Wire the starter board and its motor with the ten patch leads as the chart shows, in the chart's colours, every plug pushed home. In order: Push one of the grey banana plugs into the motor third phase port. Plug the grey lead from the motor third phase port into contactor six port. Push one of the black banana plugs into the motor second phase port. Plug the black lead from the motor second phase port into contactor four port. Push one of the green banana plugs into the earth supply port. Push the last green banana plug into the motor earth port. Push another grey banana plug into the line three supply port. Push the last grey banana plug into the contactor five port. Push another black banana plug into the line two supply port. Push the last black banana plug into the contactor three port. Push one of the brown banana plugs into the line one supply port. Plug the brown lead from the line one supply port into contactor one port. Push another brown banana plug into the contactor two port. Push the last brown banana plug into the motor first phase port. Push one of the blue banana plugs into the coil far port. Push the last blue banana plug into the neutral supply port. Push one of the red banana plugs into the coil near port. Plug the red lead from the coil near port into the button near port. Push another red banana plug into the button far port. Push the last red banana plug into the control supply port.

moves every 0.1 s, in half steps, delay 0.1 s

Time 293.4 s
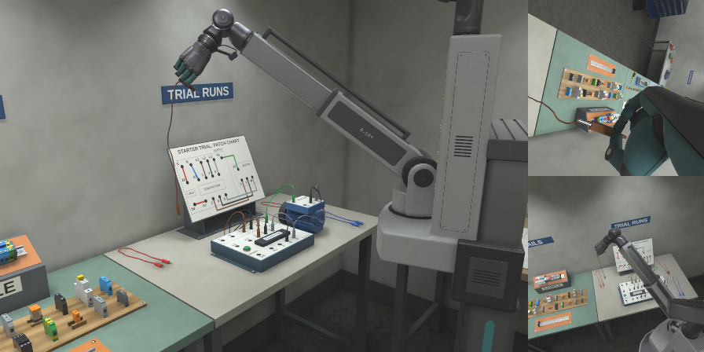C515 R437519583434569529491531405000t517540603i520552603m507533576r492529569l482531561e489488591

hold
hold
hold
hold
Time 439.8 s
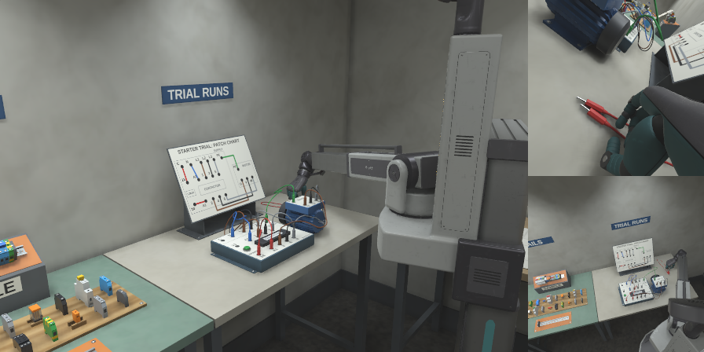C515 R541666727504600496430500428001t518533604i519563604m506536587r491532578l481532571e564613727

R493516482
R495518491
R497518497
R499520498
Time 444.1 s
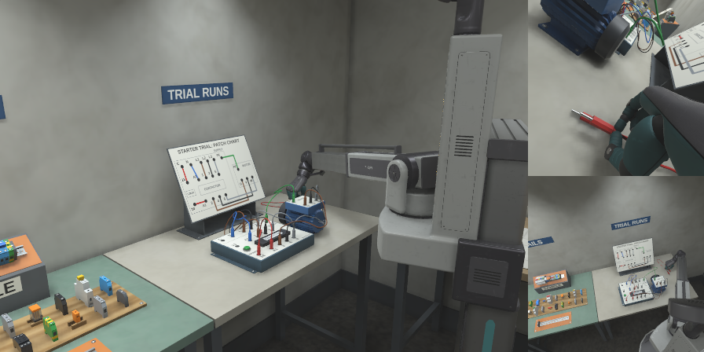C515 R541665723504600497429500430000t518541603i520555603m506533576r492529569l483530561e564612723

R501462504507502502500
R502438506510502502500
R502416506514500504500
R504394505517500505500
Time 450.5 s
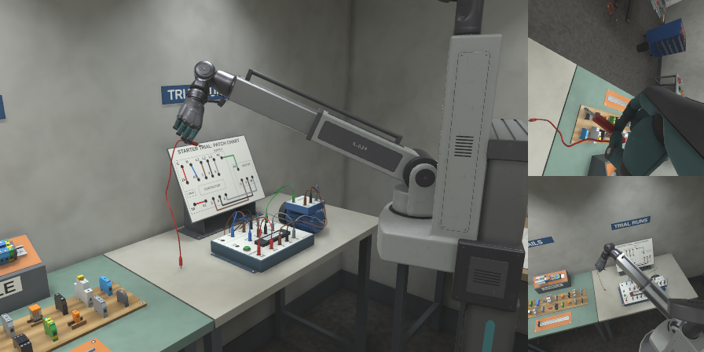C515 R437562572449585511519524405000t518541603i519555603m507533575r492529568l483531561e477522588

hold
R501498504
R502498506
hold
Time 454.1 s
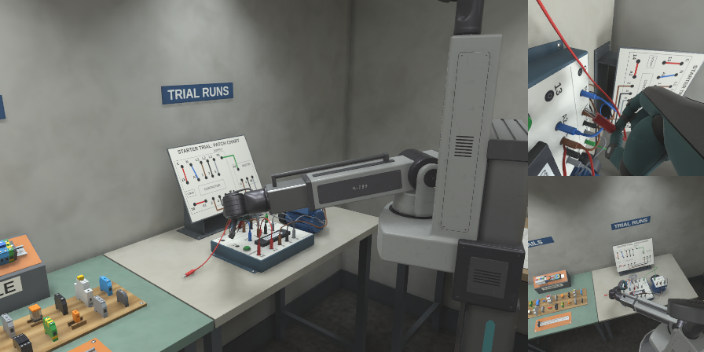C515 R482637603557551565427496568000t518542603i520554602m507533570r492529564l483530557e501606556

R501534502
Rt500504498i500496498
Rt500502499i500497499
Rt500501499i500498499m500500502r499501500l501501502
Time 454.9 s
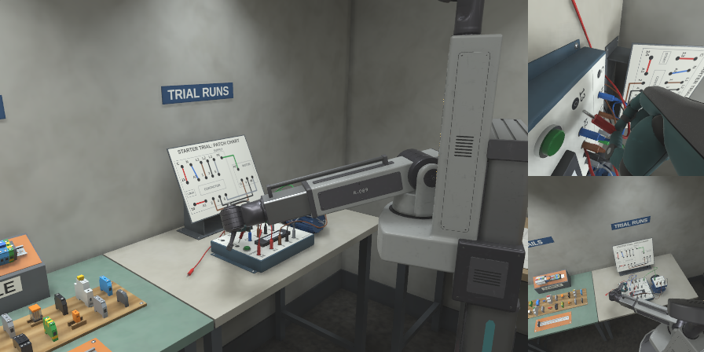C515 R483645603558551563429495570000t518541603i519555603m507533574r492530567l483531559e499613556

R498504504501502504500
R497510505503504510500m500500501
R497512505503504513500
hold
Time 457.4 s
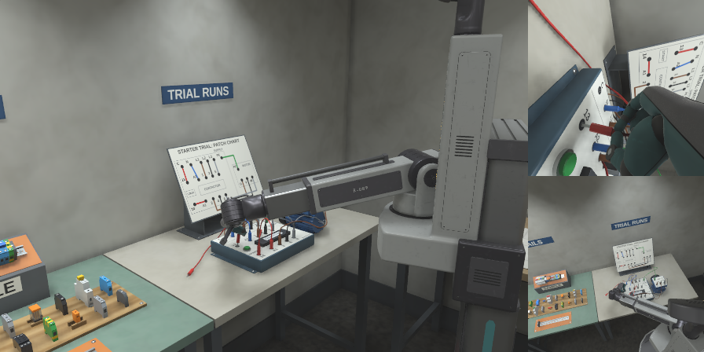C515 R478648598547571552433491574000t517541603i519555603m507533576r492530568l483531561e500608556

R503516507498500501500t502505498m500500496l501500498
R505516509i501494497m500500496r499500496l500500498
R502510506m500500497r499500496l500500498
R498508501
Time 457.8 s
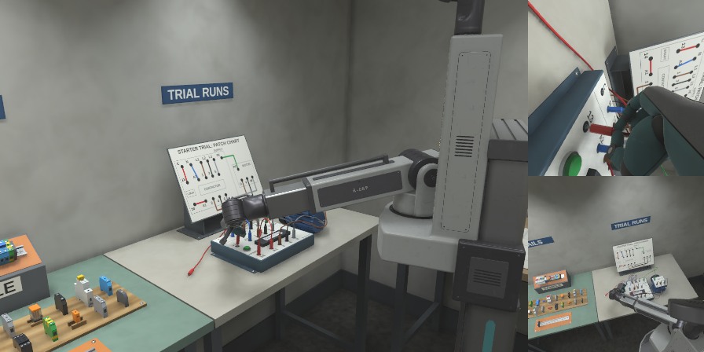C515 R478649598546573550433491574000t517543602i520555602m507533572r492529566l483531559e500609556

R497508500
hold
hold
hold
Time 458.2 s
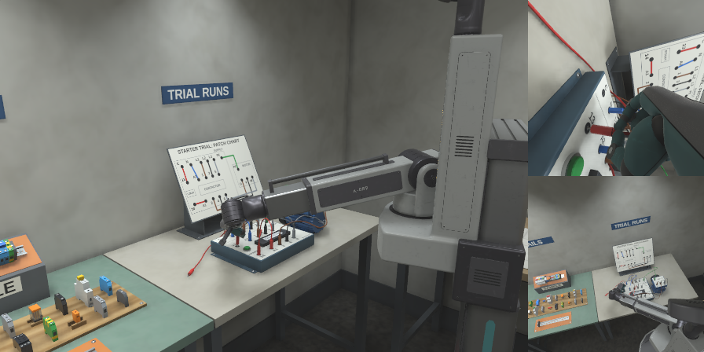C515 R477650598546573550433491574000t516543601i520555603m507533571r492529564l482531557e500609556

hold
hold
hold
hold
hold
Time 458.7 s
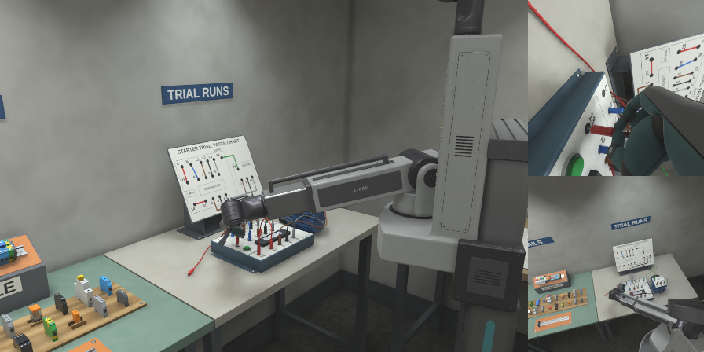C515 R477650598546573550433491574000t516543601i520555603m507533571r492529564l482531557e500609556

hold
Rm500500499r500500499
Rt502505499i501493496
R501510504t503510495i502489492m500500501l501500502
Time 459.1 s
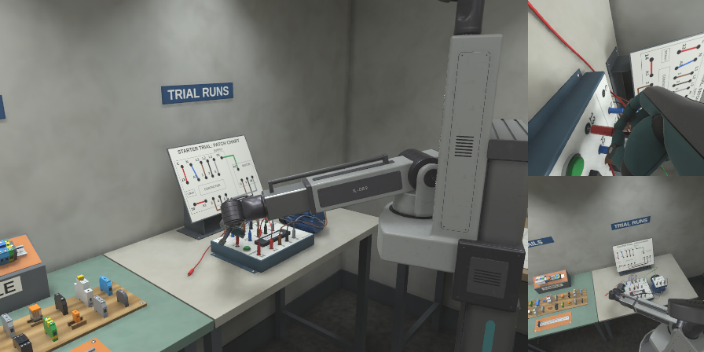C515 R477650598546573550433491574000t516543601i520555603m507533570r492529564l482531557e500609556

R501514504t504514492i504485489l501500501
R501518504t504513492m500499500
R501520504
R501524504m500500499
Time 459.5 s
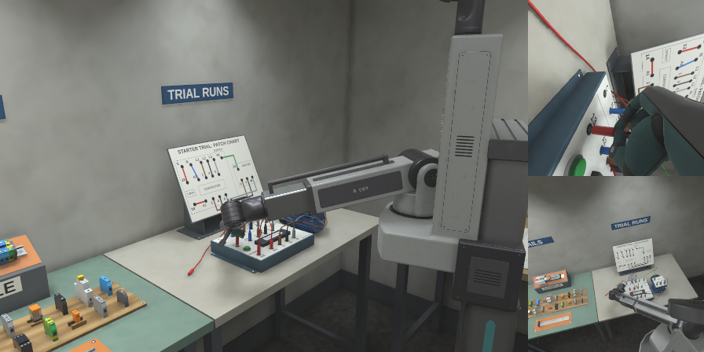C515 R477651598546573550433491574000t515545600i520554602m507533571r492529564l482530557e499610556

R501526504i503486490l501500500
hold
hold
R501504504t505510495i503488491m500500501r499500500l501500501
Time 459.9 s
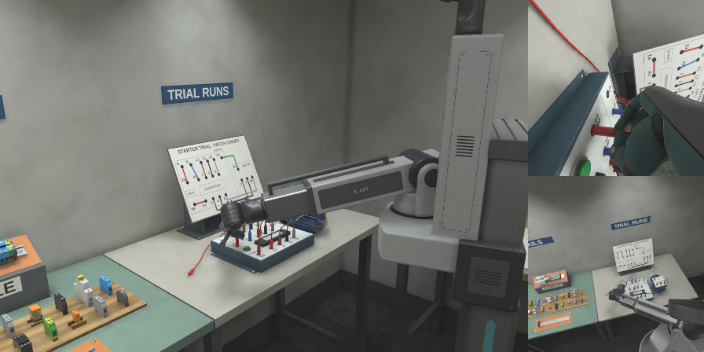C515 R477652598546573550433491574000t515545599i520554602m507533570r492529564l482530557e499611556

R500492503t504501501i501496497m499500505r500500504l500501504
R500490503t502489504i499507502m499502512r500501507l500501511
Rt501485504i498512503m499503513r499502512l500501508
R501496502t499485504i497514503m500503511
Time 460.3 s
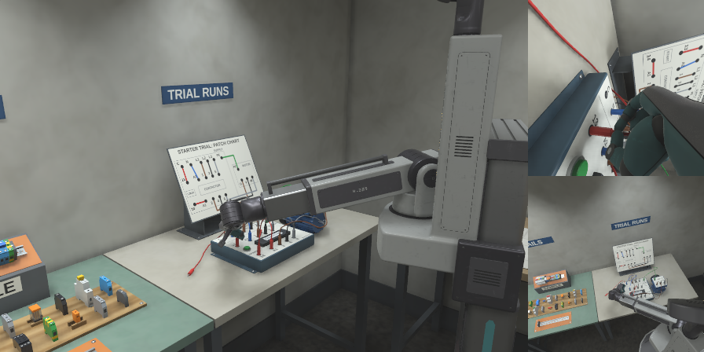C515 R477651597546573550433491574000t517542602i520555602m507533575r492529568l482531561e499610556

R500498503t500489503i498508502m500504509r499501506l500501502
R498498501t501496500l500501505
R498496501t501500499i500499500m499503505
R496488498i500499500
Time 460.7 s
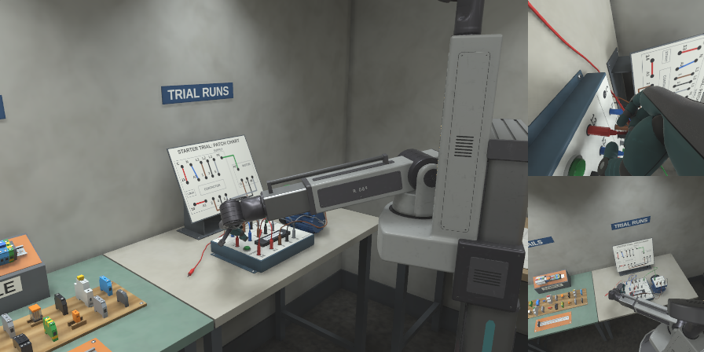C515 R477650597546573550433491574010t518527605i517568605m507537588r491531578l482532568e499609556

R493480495
R489472493m500500499
R487466490t499501500i500498500m500498497
R475462482494496502500t500505500i501495499
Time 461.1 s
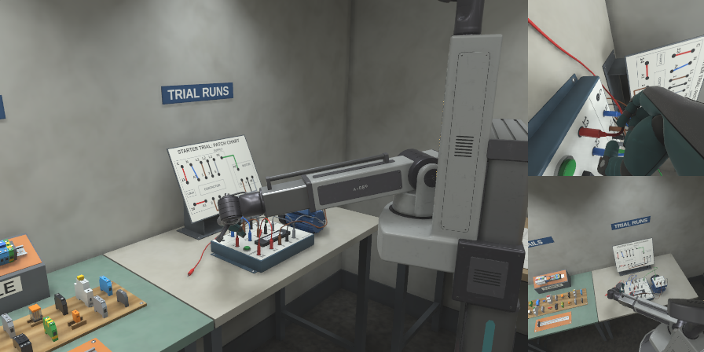C515 R475645596546573550433492574009t518528604i518567605m506538589r491531578l482532570e498606555

R464464475485490507500t500501499i500499499
R457482476471482515500t501505498i501495498m500499498r500500498l501500500
R456504477459474520500t500499500i500498500m501500500r500500499l500500501
R456516481452470523500t500502500
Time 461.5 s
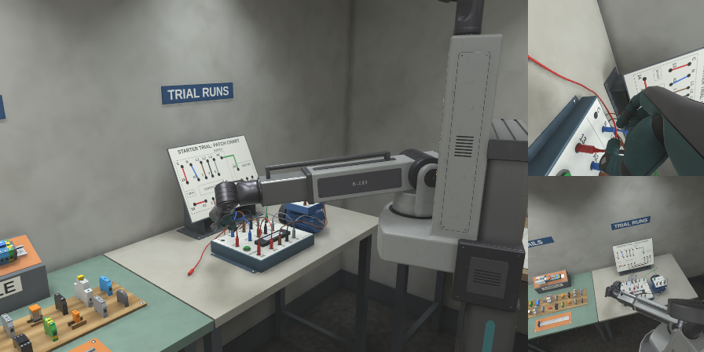C515 R467640590536583542427497568002t518532603i518563604m506536586r491531578l482532570e496597554

R456522481450470525500t500505498i501494497m500500499r500500498l501500500
R456528484450470525500t499500500i500501500m499500500r501500500l500501501
R457532486450470525500t500500501
R460534486449470526500
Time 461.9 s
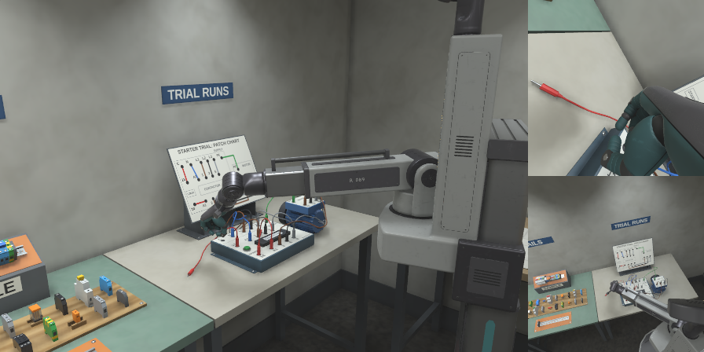C515 R457646584515598516413505549000t518534603i519560603m506536586r492531578l482532570e500593564

R462536487449470526500i500501501
R464542488453472525500r499500500
R467548491458474524500
R478548495471484515500
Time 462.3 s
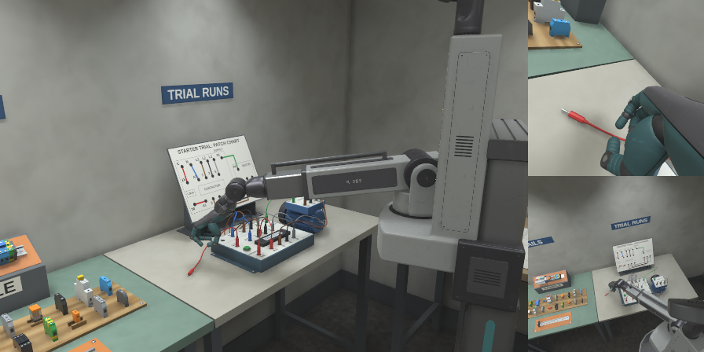C515 R448654579498598483404503527001t518533604i519562605m506536586r491531578l482533571e502600579

R489546499486494509500
R497530500
hold
Rl501500500
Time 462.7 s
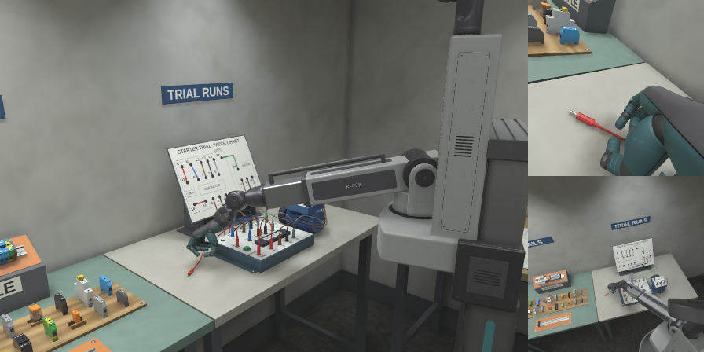C515 R446662578494596473402500522001t518533604i519562605m506536587r491531578l481533571e501610585

hold
R498502501
R492506493
R484512487
R480516485500498497500
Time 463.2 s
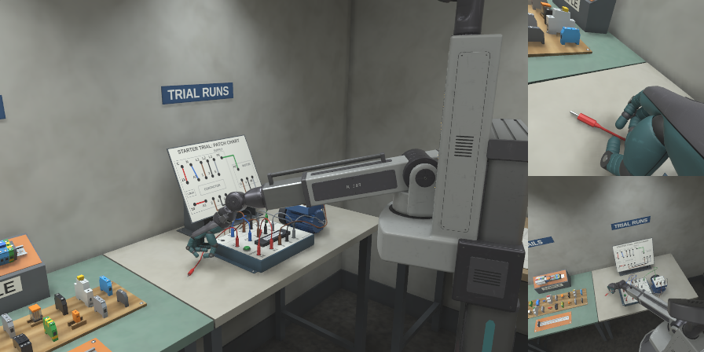C515 R445663577494596473402500522001t518533604i519562605m506536587r491531579l482532570e501611585

R480516485
R480516485
R483516485
R487518490
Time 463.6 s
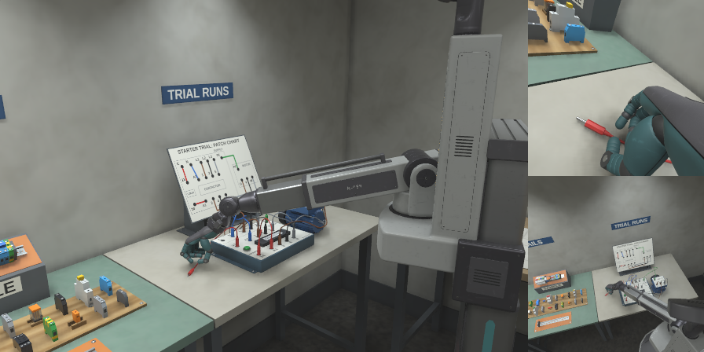C515 R440666573495596473402501521001t518533604i519562605m506536587r491531579l482532570e496613582

R492520496
R497518500
R500516503
R500516503
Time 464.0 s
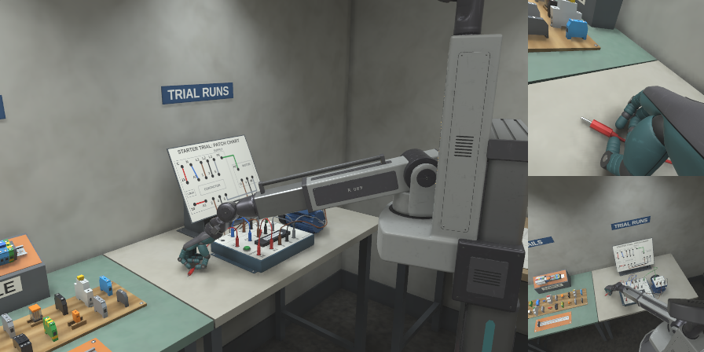C515 R439670572495596473402501521001t518533604i519562605m506536587r491531579l482532570e494617580

R500516503
hold
R501510502t500503500i500497500
Rt499505501i500496500
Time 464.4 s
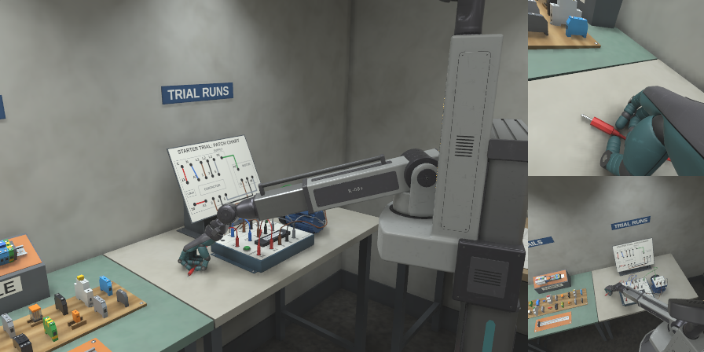C515 R439672572495596473402500521000t518534603i519562604m506536586r491531579l482532570e494619580

hold
Ri500496500
Ri500496499
Rt499501501i500496499
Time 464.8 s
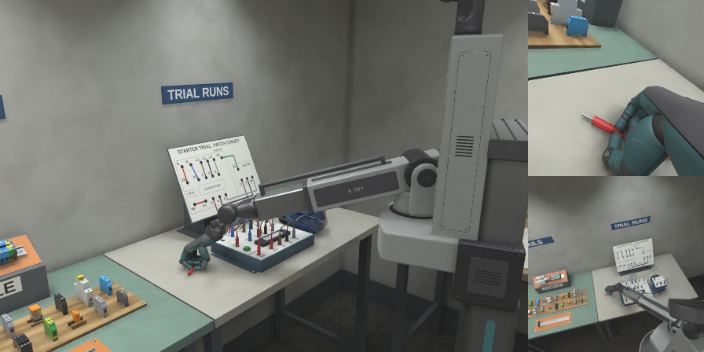C515 R439672572495596473402501521000t518538603i519557603m506536586r491531579l482532570e494619580

Rt499502501i500496499
hold
Rt499503502i501496499
Ri501496499
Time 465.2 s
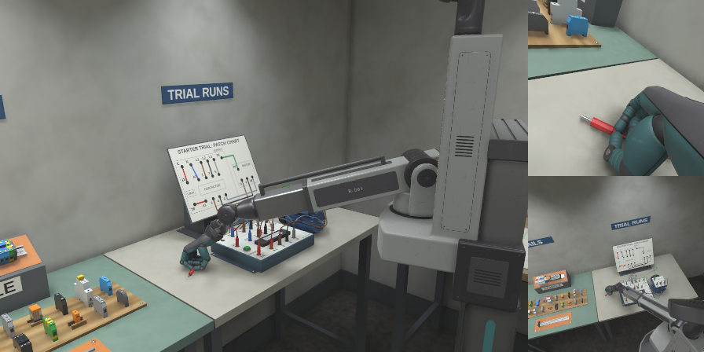C515 R439672572495596473402501521000t518540602i519554603m506536586r491531579l482532570e494619580

hold
Ri500495498
Rt499503501
Ri500499499
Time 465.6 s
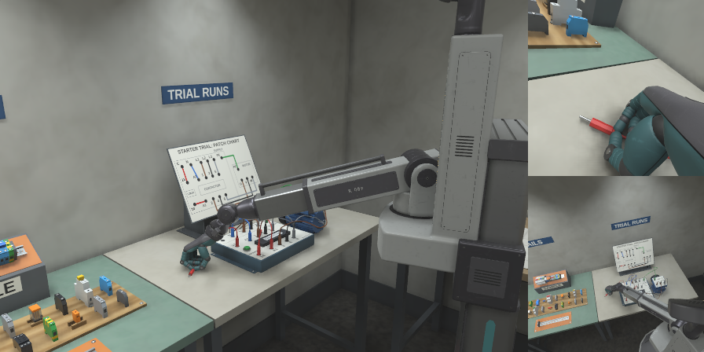C515 R439672572495596473402501521000t518541603i519553604m506536586r491531579l482532570e494619580

Rt499500500i501497498r500500499
Rt500502499i501495496m501500498r500499497l501499498
Rt500505498i502493495m501498496r500499496l502499496
Rt500505498m501498496r500499496
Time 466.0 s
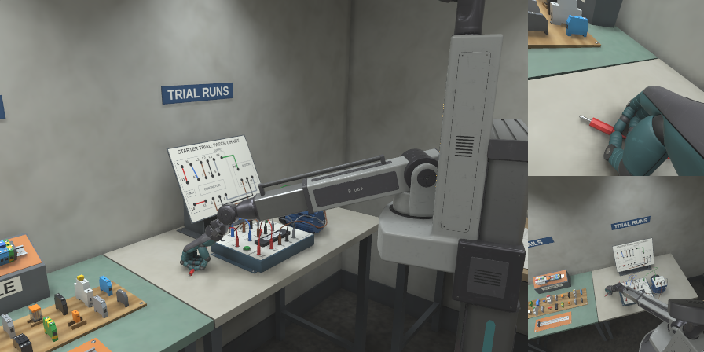C515 R439672572495596473402501521000t519540602i520553603m506536585r491531577l482532569e494619580

R498504501m500498496r500499496l502499496
R498498501i501494496m500498496r500499496l501499496
R498488501m500499496r500499496l501499496
R500478503t500504499m500499496r500499496l501500496
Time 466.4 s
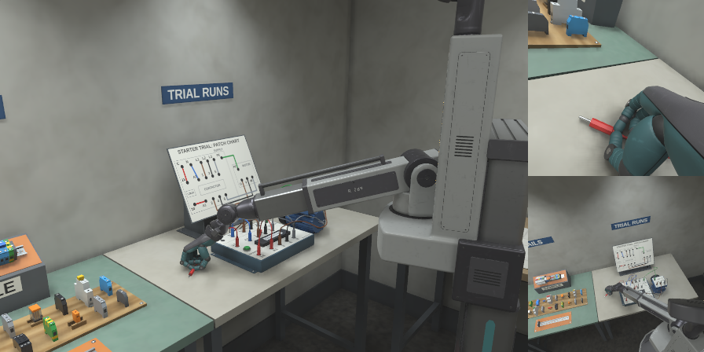C515 R439672572495596473402501521000t518541602i520552603m507533580r491530573l483530564e494619580

R500472503t500502500i501496498m500499496r500499496l501500497
R500472503t500501500i501497498m500499496r500499496
R500478503m500500498r500500497l500501500
Rm500501499l500501501
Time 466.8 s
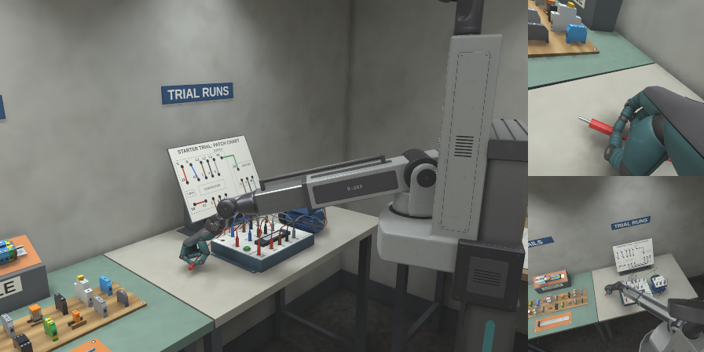C515 R439666572495596474402501521000t518540603i521552603m507532575r492529569l484530560e494614580

R500498503t499502500m500501501r500501498l500501502
hold
hold
R505474509502502499500r500500499
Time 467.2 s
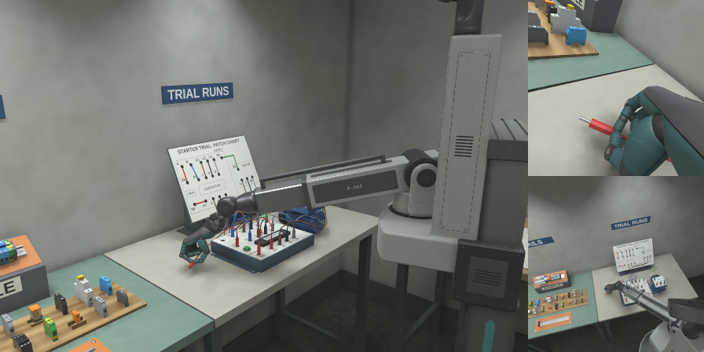C515 R439665572495596473402501521000t518541603i521553603m507533576r492529569l483531561e494613580

R511450517508506494500
R522444531523518484500
R530450540535530474500i500496497
R532456546542536469500t500503499m500500499r500500498
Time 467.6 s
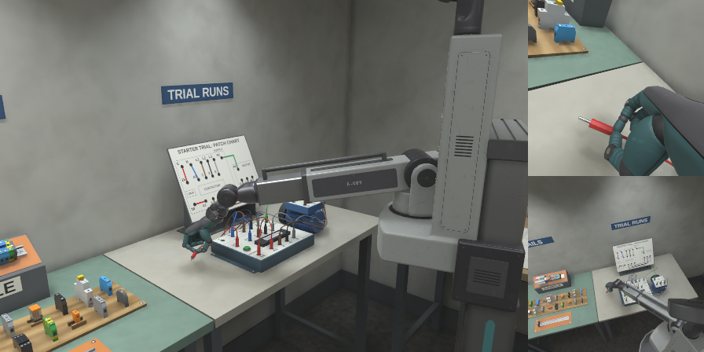C515 R443656577501599485405506531000t518541603i521553603m507533576r492529569l483531561e495605579

R533462550546538468500i501495496m500500498r500500497l501500500
R534466552548540467500t500504498i501494496m500500497r500500496l501500498
R533470553548540467500t500505498i501493495m500500496
R533470553548538467500t500505497r500500496l500500498
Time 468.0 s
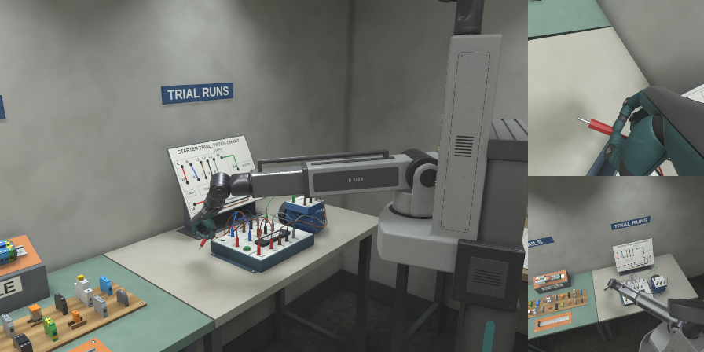C515 R451648588523596513420511560000t518541603i521552603m507533574r492529567l483531559e490595569

R534474555546538465500m500500497r500500496
R534478555546538465500
R535480556546538465500l501500500
R538484559545538466500
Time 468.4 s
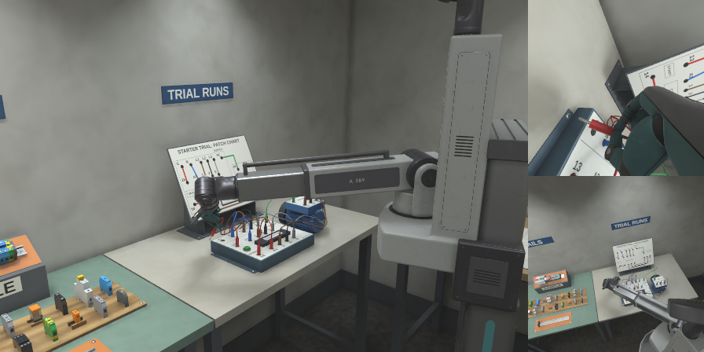C515 R460642601551580532443504582000t518541603i520552603m507533570r492529564l483531557e479596564

R536494561540534470500l501500500
R528516547525522480500
R518532529511508488500
R509524514503502495500t500504498i501494496
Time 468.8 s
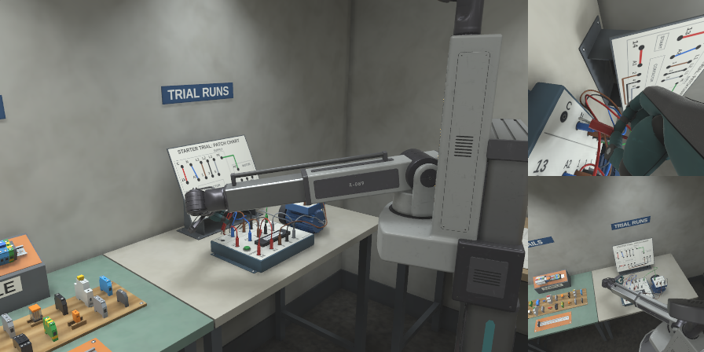C515 R467642611570562536460492591000t518541603i520552603m507533570r492529564l483531556e470606568

R502510506t500502499i501496497l501500501
Rm500500502r499500500l501500503
Rm500500504r499500502l501500504
Rm500500505r499500502l500500505
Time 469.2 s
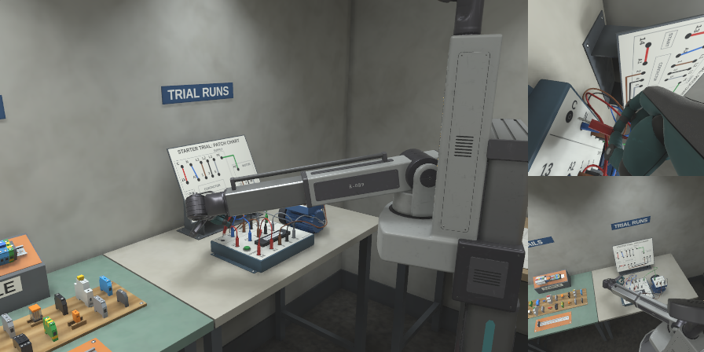C515 R468644612571560536460491591000t518540603i520552603m507533571r492529565l483531557e470610569

Rt500502500r500500502
R501506502503502503500m500500502
R503512500504502505500
R503512500m500500501
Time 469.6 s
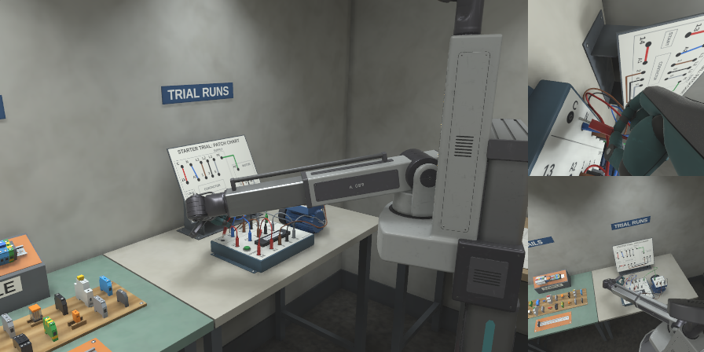C515 R468645612570561537461490592000t518540603i520552603m507533575r492529568l483531561e470610569

R501510502
R500508503
R500508503
R500506503
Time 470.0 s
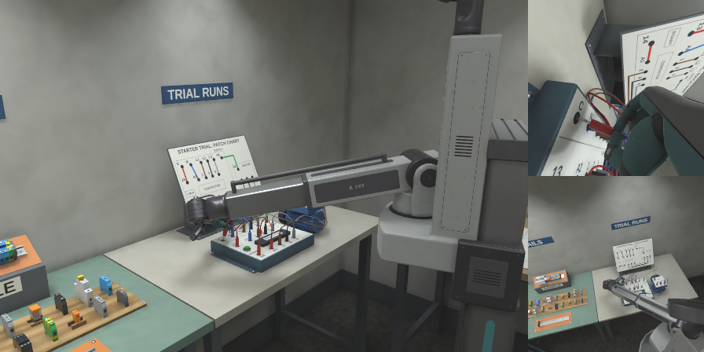C515 R468647612570561537461489592000t518540603i520552603m507533576r492529568l483531561e471613568

R498504501
R494502499498500504500
R489500496496500508500
R488498494495500509500
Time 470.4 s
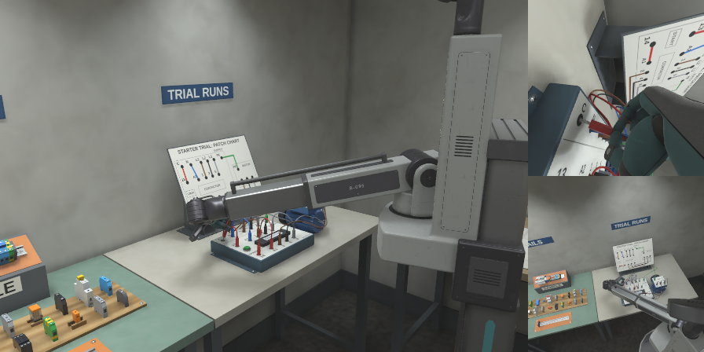C515 R467648611569563536462489592000t518540603i520552603m507533576r492529568l483531561e471613568

R488502494493500511500
R487504497493500511500t500503499m500500499
R487508497495500509500i501495496m500500498r500500497l501500499
R494512499t500504498i501494495m500500497l501500498
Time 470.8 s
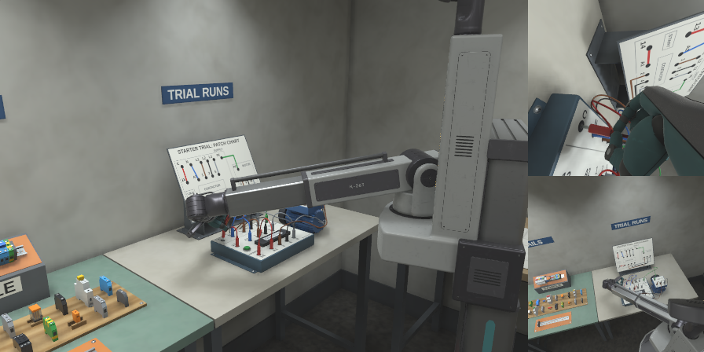C515 R464648610564569534462490592000t518541603i520553603m507533576r492529568l483531561e470610568

R503516503i501493495m500500496r500500496l501500497
R508512507t501505498m500500496r500500496
R507510505
R501506502
